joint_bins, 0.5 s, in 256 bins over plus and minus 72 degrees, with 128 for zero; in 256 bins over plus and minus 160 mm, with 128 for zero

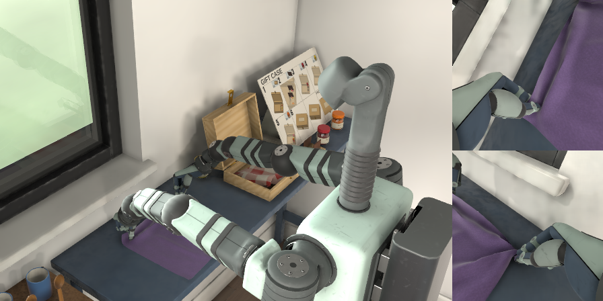R joints 77 14 66 12 20 -46 -58, 699 -184 21, -12 50 -86, 97 25 1, 0, tips 11 34 106, 16 41 105, 5 38 53, -8 36 47. L joints 95 -4 28 43 14 -16 -32, 694 46 17, -1 0 -100, -93 37 1, 0, tips 13 -34 105, 14 -43 106, 5 -38 53, -9 -36 47. Torso joints 711. Base. Camera -266 903 1119, 49 -69 -54, -80 -60 2

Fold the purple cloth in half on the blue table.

128 128 125 128 125 127 132 68 127 101 131 126 155 132 128 126 134 128 128 133 128 128 128 128 128 128 128 73 128 155 130 126 101 131 128 130 134 129 131 133 128 128 128 128
